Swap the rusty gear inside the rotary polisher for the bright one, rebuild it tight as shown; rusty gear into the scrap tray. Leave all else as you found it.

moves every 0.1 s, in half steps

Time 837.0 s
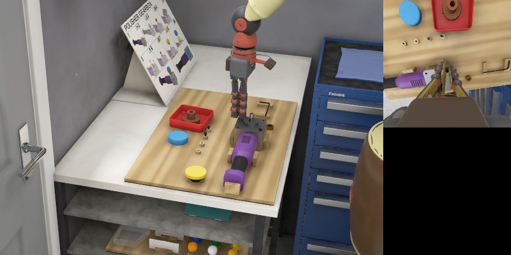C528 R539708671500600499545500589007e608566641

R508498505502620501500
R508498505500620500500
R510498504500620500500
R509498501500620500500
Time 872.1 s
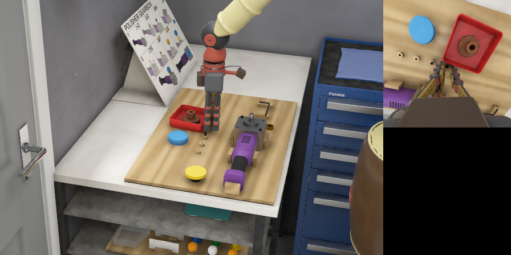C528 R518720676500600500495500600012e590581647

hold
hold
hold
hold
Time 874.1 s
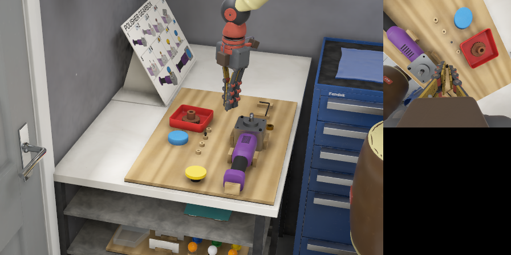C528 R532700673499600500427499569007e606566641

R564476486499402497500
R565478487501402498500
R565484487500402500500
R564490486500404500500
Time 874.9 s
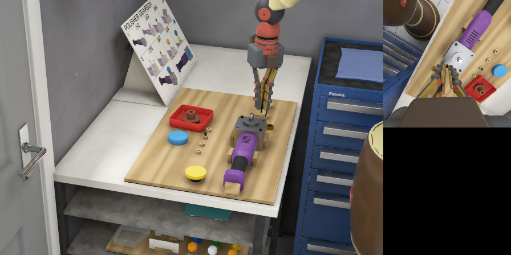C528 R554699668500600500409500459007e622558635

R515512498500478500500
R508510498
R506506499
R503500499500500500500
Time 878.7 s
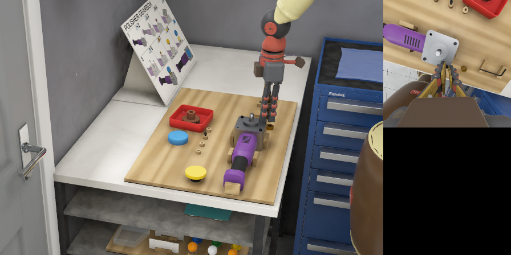C528 R558708666500600501496499600007e621560636

R503496492498620499500
R501496491497620501500
R498496492499620502500
R497496493500620500500
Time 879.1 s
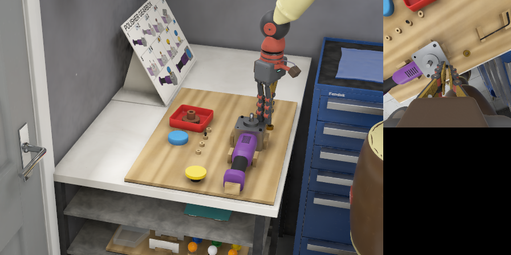C528 R557708665500600500572500569007e620560636

R497494493500596500500
R499492497499552502500
R501490498
hold
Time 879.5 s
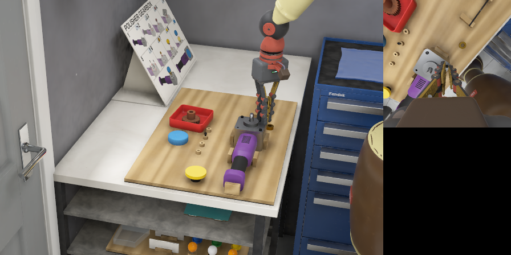C528 R557708665500600500591500542007e620561636

hold
R503490499500498500510
R501490498500498500508
hold
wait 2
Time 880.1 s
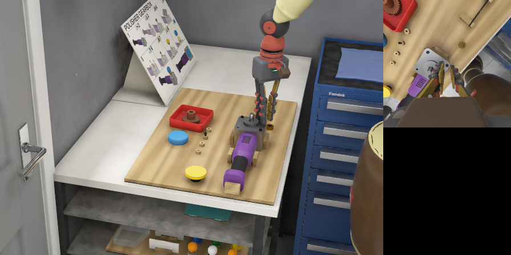C528 R557707664500600500591500542017e621560635

hold
R502500501500494500500
R503500502500458500500
R506502506500414500500
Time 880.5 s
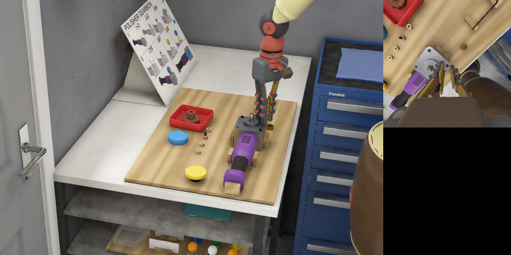C528 R557707665500600500581500558015e620560635

R507500507500388500500
R506498506500382500500
R506498506500380500500
R503498507502380501500
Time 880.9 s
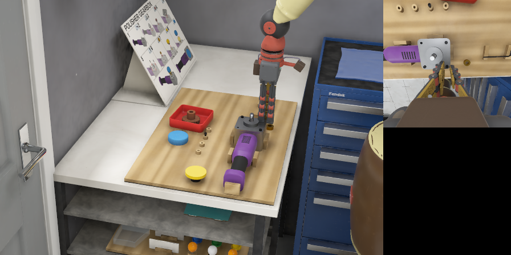C528 R558708666500600500512500599015e620561636

R500498507502380501500
R500498507500380500500
R498498506500380500500
R498498506500380500500
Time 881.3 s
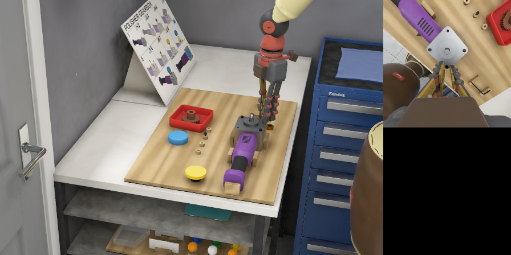C528 R557708667500600500434500575015e620561637

R498498503502380501500
R496498502502380501500
R496498500500380500500
R494498498500380500500
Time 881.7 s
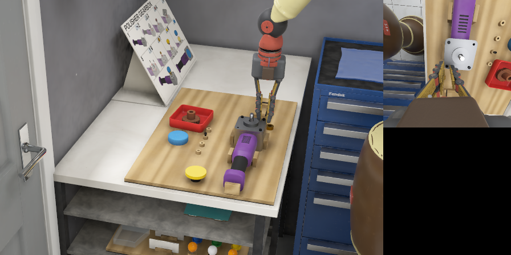C528 R556708668500600500400500501015e619561637

R495498497500380500500
R498498496500386500500
R499498497500422500500
hold
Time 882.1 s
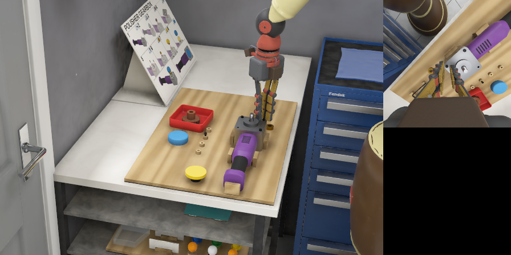C528 R555708668500600500420500439015e618561637

hold
hold
R503498499500500500485
hold
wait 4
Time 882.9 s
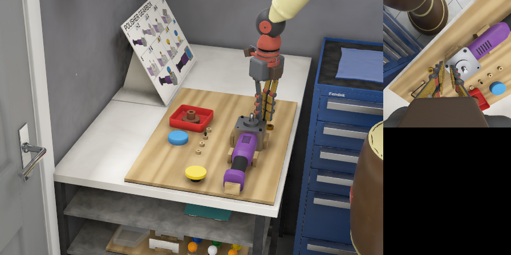C528 R555708668500600500421500439013e619561637

hold
hold
Re491494504
hold
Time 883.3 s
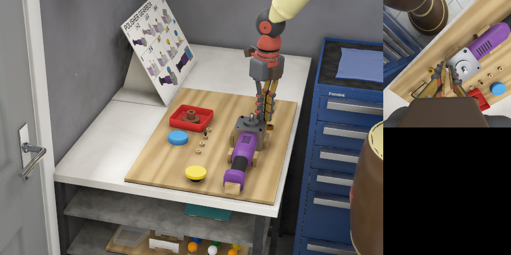C528 R555708667500600500421500439007e618561637

hold
hold
R502496501500522500500
R503496502500564500500
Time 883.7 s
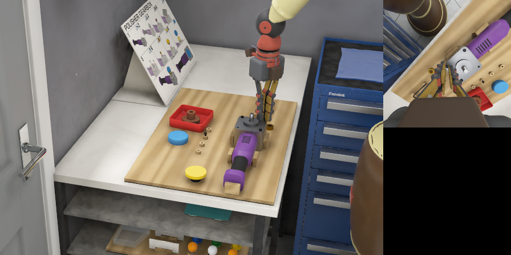C528 R555708668500600500415500448007e618561637

R506496502500602500500
R509496501502618501500
R507496500502620501500
R508496498500618500500
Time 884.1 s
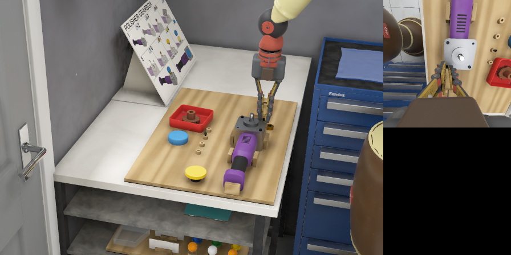C528 R556708668500600500403500526007e619561637

R507496497498620499500
R508496495500620500500
R506496494500620500500
R506496494500620500500
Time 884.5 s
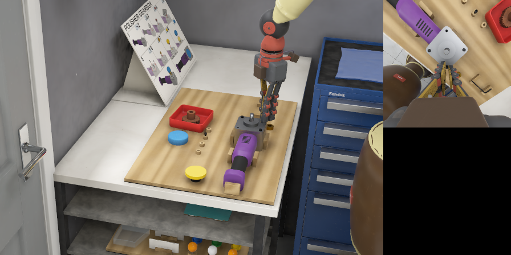C528 R557708667500600501454500589007e620561637

R504496493499620502500
R503496492499620502500
R502496494499620502500
R500496493497620501500
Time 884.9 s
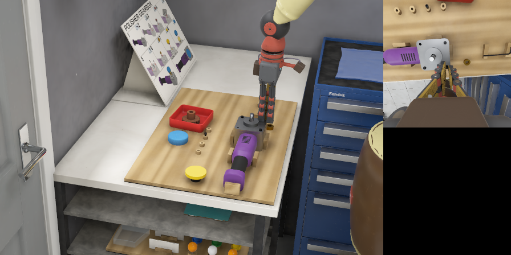C528 R557708666500600501536500593007e620560636

R499496494497620501500
R496496495500620500500
R498496496500598500500
R499496497500554500500
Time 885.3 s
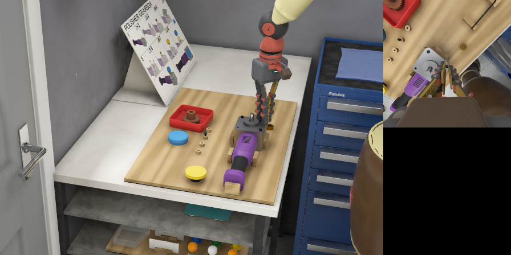C528 R557708665500600500589500545007e619560636

R501496498499518502500
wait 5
R501494498
hold
hold
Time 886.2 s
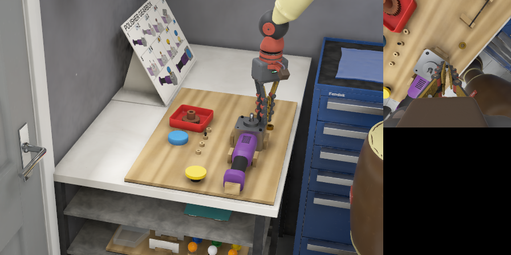C528 R557708665500600500591500542007e620560636

R501494498500500500510
R501494498500500500508
hold
hold
hold
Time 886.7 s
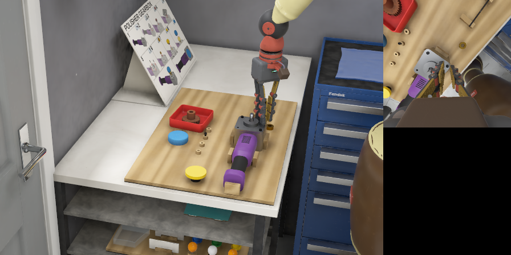C528 R556707665500600500591500542017e620560636

hold
R504498500500478500500
R506498502500434500500
R507498504500398500500
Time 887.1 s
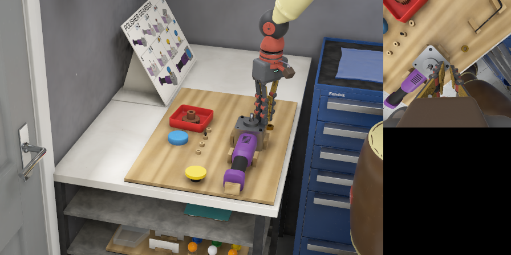C528 R557707665500600500575500566015e620560636

R507498504500384500500
R506498506500380500500
R504496505500380500500
R501496506500380500500
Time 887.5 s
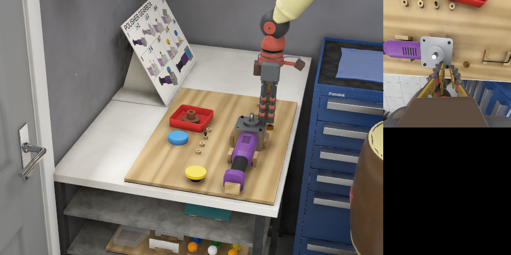C528 R557707666500600500501500600015e620560636

R500496507500380500500
R500498507500380500500
R498498506500380500500
R498498503502380501500
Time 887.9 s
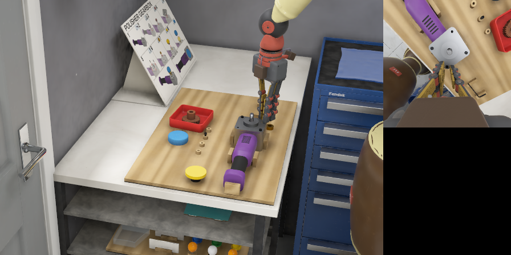C528 R557707667500600500426500567015e620561637

R496496502502380501500
R496496502500380500500
R494496501500380500500
R496498500500382500500
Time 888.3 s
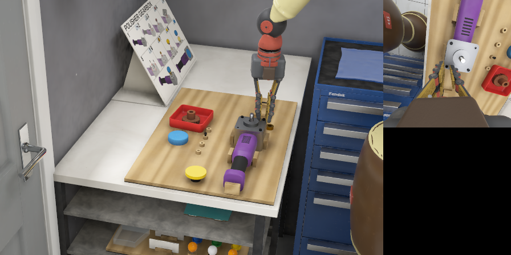C528 R556707668500600500401500490015e619561637

R495498497500382500500
R498498496500402500500
R499496497499444502500
R503496499
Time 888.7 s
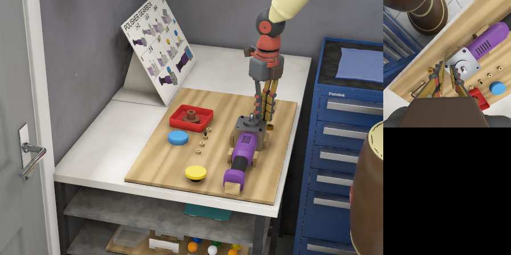C528 R555707667500600500421500439015e618561637

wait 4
R502498501
hold
hold
hold
R503498499500500500485
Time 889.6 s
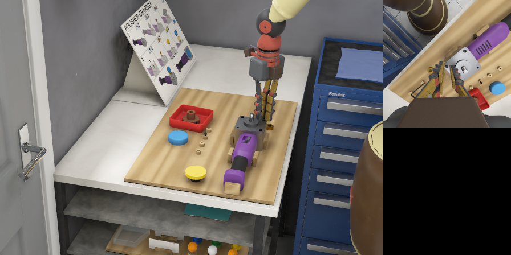C528 R555707667500600500421500439015e618561637

hold
hold
hold
hold
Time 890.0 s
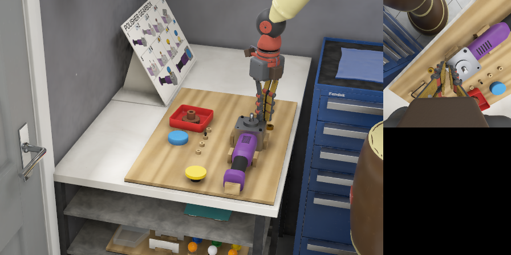C528 R555708668500600500421500439008e618561637

hold
hold
hold
R502496501500520500500
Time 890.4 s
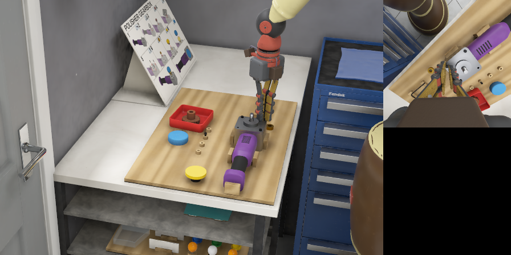C528 R555708668500600500420500440007e618561637

R503496502500564500500
R506496502500602500500
R507496500500618500500
R507496500500620500500
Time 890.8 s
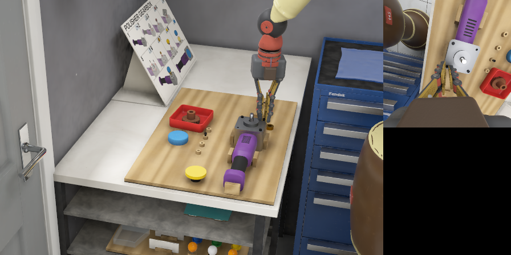C528 R556708668500600500400500505007e619561637

R507496497500620500500
R507496497500620500500
R505496496500620500500
R506496494500620500500
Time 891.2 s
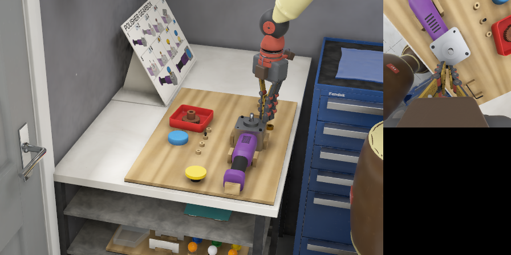C528 R557708667500600500437500577007e620561637

R504496493500620500500
R503496492500620500500
R502496494499620502500
R500496493499620502500
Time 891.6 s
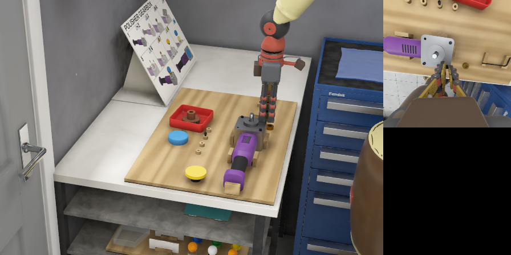C528 R558708666500600501516499599007e620560636

R499496494499620502500
R497496493499620502500
R496496495499620502500
R496496495499598502500
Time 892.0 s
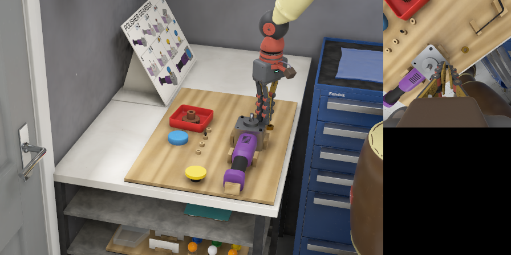C528 R557708665500600500584500555007e620561636

R498496499499554502500
hold
hold
R500496500500500500510
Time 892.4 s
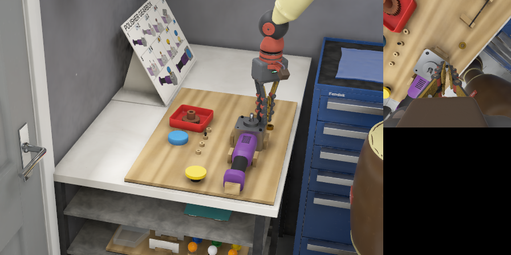C528 R557708665500600500591500542007e620561636

R500496500500500500508
hold
hold
hold
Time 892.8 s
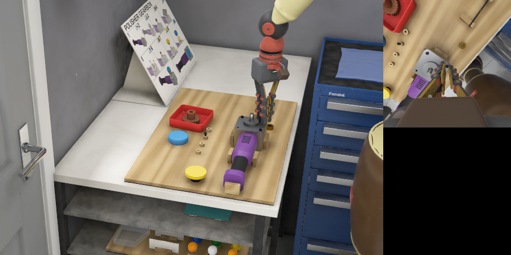C528 R557708665500600500591500542009e619561636

hold
hold
hold
R504498498500494500500
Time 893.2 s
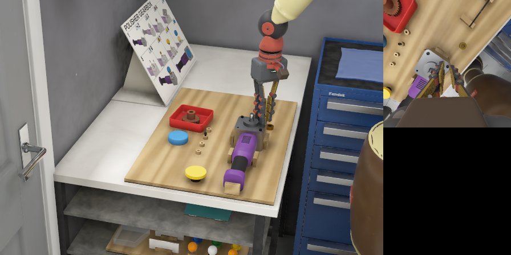C528 R556708665500600500591500542015e619561636

R507498500500456500500
R508498503500414500500
R507498504500388500500
R506498506500380500500
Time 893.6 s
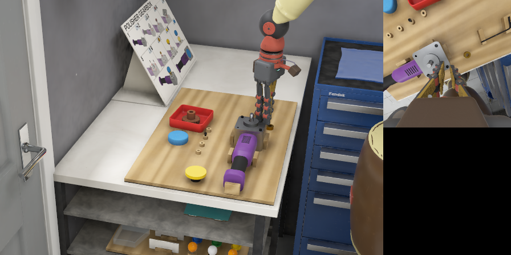C528 R557708665500600500551500586015e620560636

R506498506500380500500
R504498505500380500500
R501498506500380500500
R500498507500380500500
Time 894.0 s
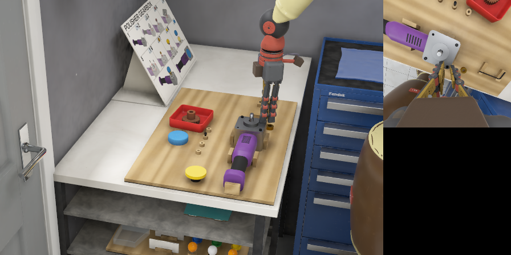C528 R557708667500600500470500595015e620561637

R500498507502380501500
R498498506502380501500
R496498502500380500500
R496498502500380500500
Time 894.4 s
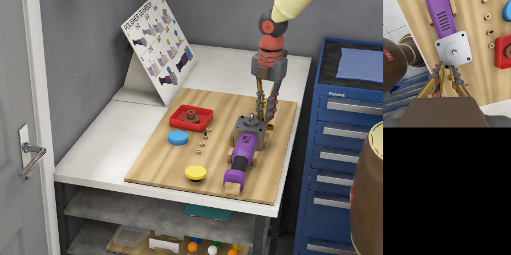C528 R556708668500600500409500542015e619561637

R494498501500380500500
R496498500502380501500
R497498498500380500500
R498498496500386500500
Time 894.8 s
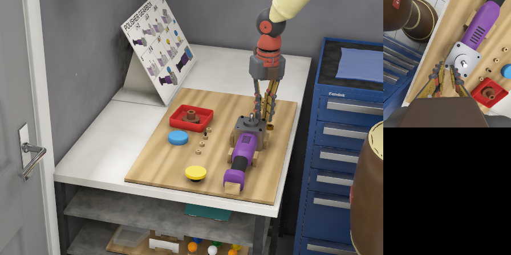C528 R555707668500600500408500460015e619561637

R499498497500422500500
hold
hold
hold
R503498499500500500485
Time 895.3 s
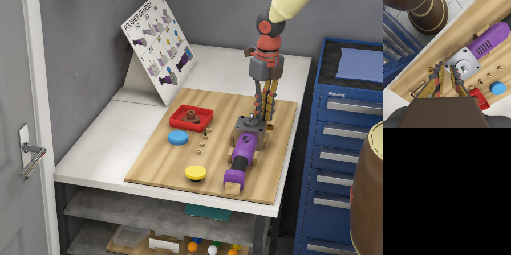C528 R555708668500600500421500439015e618561637

hold
hold
hold
hold
hold
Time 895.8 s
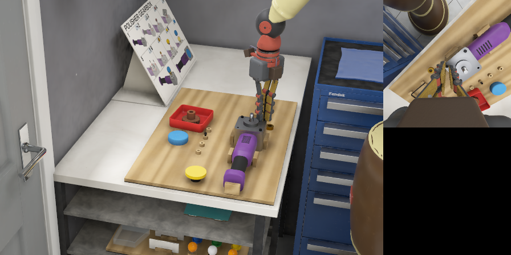C528 R555708668500600500421500439008e618561637

hold
hold
hold
hold
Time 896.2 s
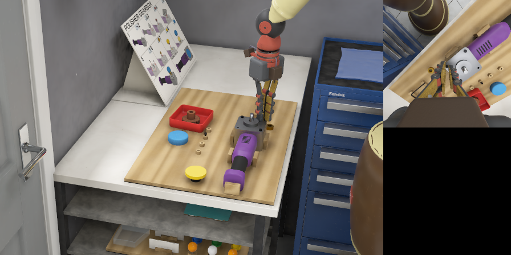C528 R555708668500600500421500439007e618561637

R502496501499522502500
R504496500499564502500
R506496502500602500500
R507496500500618500500
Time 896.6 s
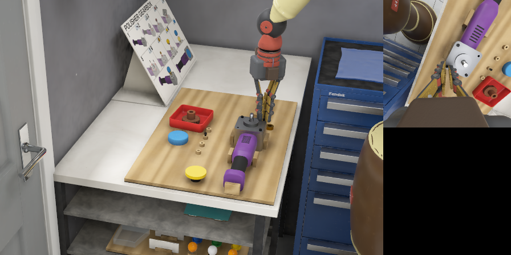C528 R556708668500600500401500484007e619561637

R507496500500620500500
R507496497500620500500
R507496497500620500500
R506496494500620500500
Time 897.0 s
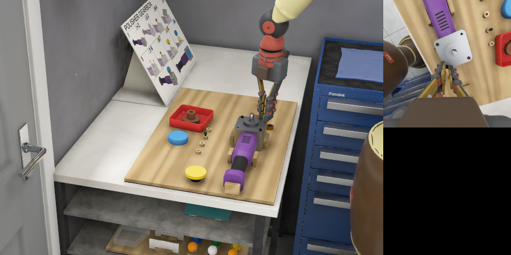C528 R557708668500600500422500563007e620561637

R504496493500620500500
R504496493500620500500
R503496492500620500500
R500496493500620500500
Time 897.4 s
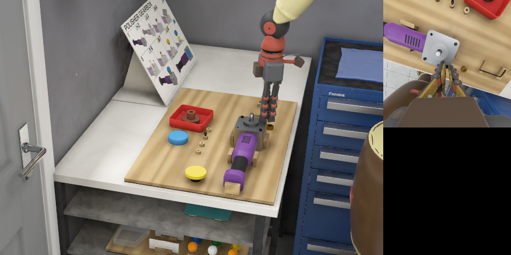C528 R558708666500600500494500600007e620561636

R500496493499620502500
R497496493499620502500
R497496493499620502500
R496496495500620500500
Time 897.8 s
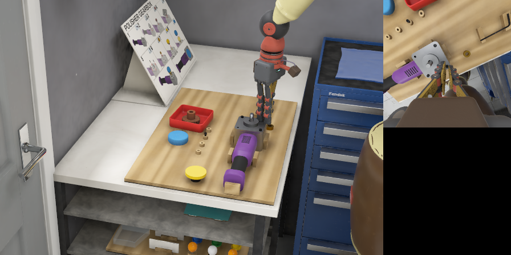C528 R557708665500600500571500571007e620561636

R496496495500598500500
R497496498499556502500
hold
hold
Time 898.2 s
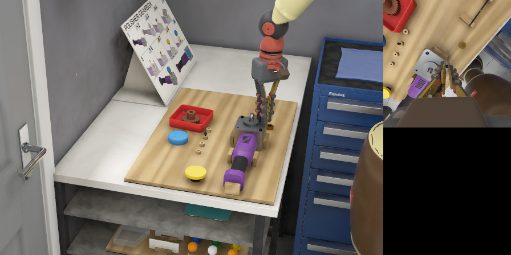C528 R557708665500600500591500542007e620561636

R500496500500498500510
R500496500500498500508
Re492494502
hold
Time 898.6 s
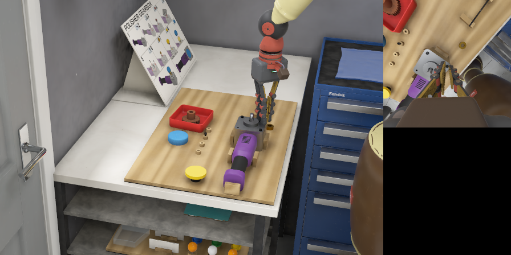C528 R556708665500600500591500542012e619561636

hold
hold
R504498500500494500500
R506498502500458500500
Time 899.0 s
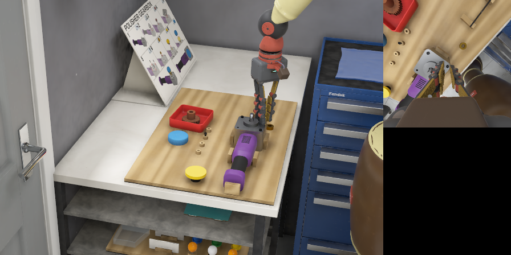C528 R556708665500600500589500545015e619560636

R508498503500414500500
R508498503500386500500
R507498504500380500500
R504498505500380500500
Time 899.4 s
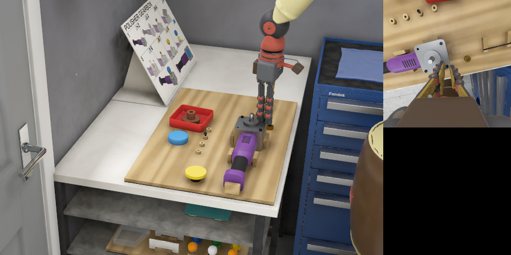C528 R557708666500600500532500595015e620560636

R503498507500380500500
R500498507502380501500
R500498507502380501500
R500498504500380500500
